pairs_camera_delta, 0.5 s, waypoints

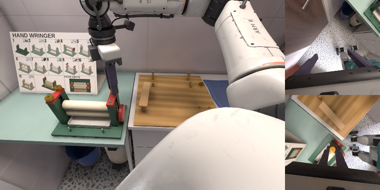R -106 -25 465, 0 74 67, 47 59 -65, 24. L -388 194 20, 0 74 67, 67 -50 55, 128. Base. Head -48 42. Camera 1334, 0 -74 -67

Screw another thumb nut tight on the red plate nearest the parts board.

R: position x=-1 y=-1 z=+0 rotation rx=+0.0 ry=-3.9 rz=-4.2 grip=+15 | L: position x=+0 y=+0 z=+0 | base forward=+0 left=+0 turn_left=-0.1
